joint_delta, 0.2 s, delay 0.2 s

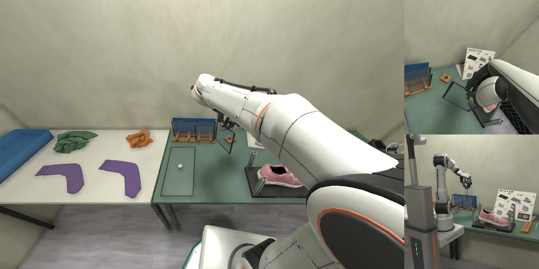R joints -30 -3 106 -65 80 71, 566 138 329, 12 2 -99, 67 -74 7, 0, tips 21 59 176, 34 77 177, 7 76 177, -14 61 79, -31 59 72. Torso joints 491. Base. Camera 23 170 763, 72 12 -68, 16 -99 0

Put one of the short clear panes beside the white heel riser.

R554439524451645497501t504534484i496483493m500482491r500500500l501500500 B500500500
